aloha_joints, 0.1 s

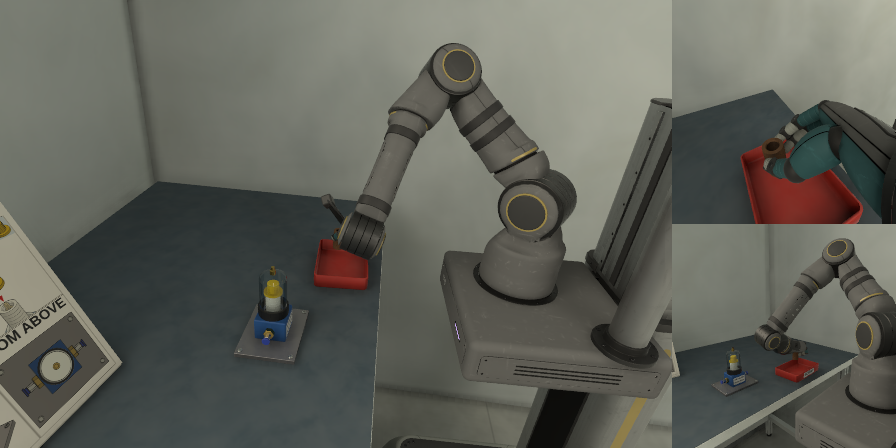R joints 36 41 56 129 96 -97 47, 392 -94 937, 57 -56 -60, -70 -71 0, 18, tips 13 24 104, 17 55 106, 3 53 105. Torso joints 560. Base. Camera 362 699 1371, 5 -89 -46, -100 -8 5
[0.629, 0.722, 0.979, 2.255, 1.678, -1.696, 0.815, 0.22, 0.013, 0.024, 0.104, 0.017, 0.055, 0.106, 0.003, 0.053, 0.105, 0.560, 0.000, 0.000, 0.000]

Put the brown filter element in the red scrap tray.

[0.624, 0.739, 0.971, 2.228, 1.714, -1.717, 0.828, 0.04, 0.014, 0.034, 0.101, 0.017, 0.047, 0.103, 0.004, 0.050, 0.104, 0.560, 0.000, 0.000, 0.000]
